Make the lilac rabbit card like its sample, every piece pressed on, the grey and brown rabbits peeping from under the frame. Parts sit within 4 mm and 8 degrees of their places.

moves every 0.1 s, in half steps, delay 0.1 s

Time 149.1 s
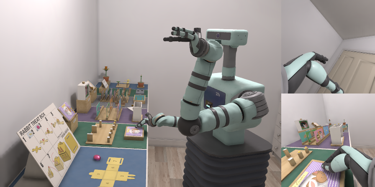C515 R501673669418557503504500600000t516535604i515542605m505537555e608655653 L523511462401491488485532593080t513510603i518411604m503411605e550597491

R497488502t499517492i503483491m500500501
R489474504t498500498i500503500m500500505
R463474512t497488500i498515501m500500508e459504509
R438482521t498487501i498516501m500500506e434504517
R424486524i499511500e419502516
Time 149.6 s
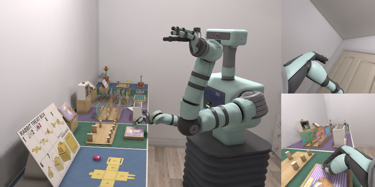C515 R492669671418558503504500600004t513528604i513552606m505537561e600656655 L523511462401490488485533593080t513510603i518411604m503411605e550597491

R418488526e416498513
R415488525e416494513
R420488525e417490512
R429496521e429488508
R440506516e440488504
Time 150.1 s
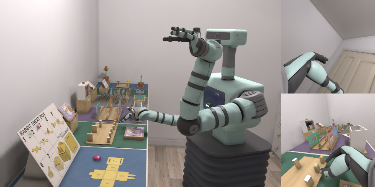C515 R469667678418558503504500600012t513522605i513557605m505537562e578654658 L522511462401491488485533593080t513510603i518411604m503411605e550597491

R460514506e461492499
R479518500e478496498
R493510499
hold
hold
